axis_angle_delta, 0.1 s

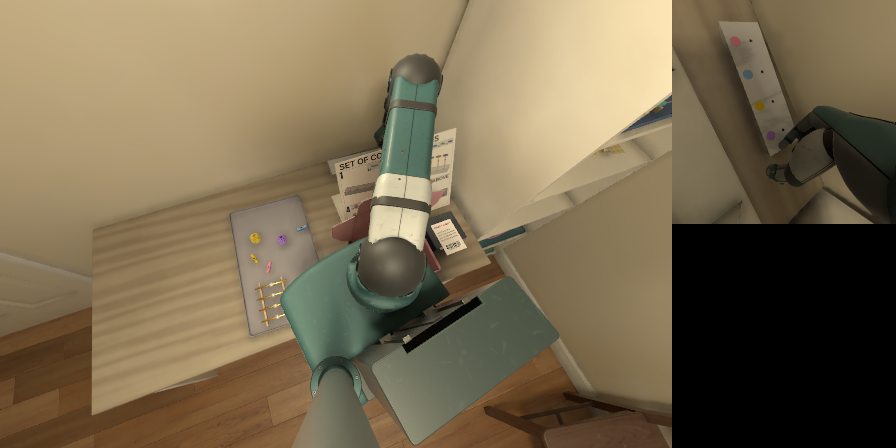R 496 -382 81, -48 -23 -85, 85 13 -51, 16, tips 15 25 124, 15 69 125, 6 43 74. Base. Head -30 66. Camera -8 143 944, 36 -20 -91, -49 -87 0

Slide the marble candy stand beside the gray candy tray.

position: -0.2 -2.8 -0.9; rotation: 0.05 -0.18 -0.98 15.3; gripper: 1.6; thumb: 0.0 0.0 0.0; index: -0.1 0.0 0.0; middle: 0.0 0.0 0.1
base: 0.0 0.0 0.0
